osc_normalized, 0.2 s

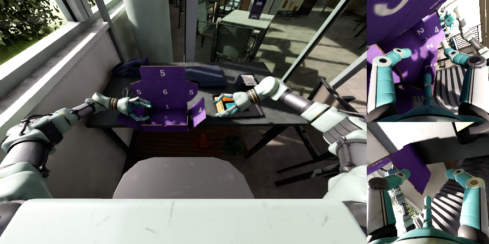R 518 -190 911, 0 77 -63, -87 -31 -38, 81, tips 0 -49 146, 42 24 147, -42 24 146. L 537 189 904, -1 -98 -22, 0 -22 98, 75, tips 0 45 146, 39 -24 147, -39 -22 147. Base. Camera 96 -3 1401, 58 0 -81, 0 -100 0

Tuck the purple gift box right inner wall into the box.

[0.009, 0.109, -0.154, 0.063, -0.002, 0.001, -0.15, 0.000, 0.000, 0.000, 0.000, 0.000, 0.000, 0.000, 0.000, 0.000, 0.000, 0.000, 0.000, 0.000, 0.000, 0.000, -0.25, 0.000, 0.000, 0.000, 0.000, 0.000, 0.000, 0.000, 0.000, 0.000, 0.000, 0.000, 0.000]
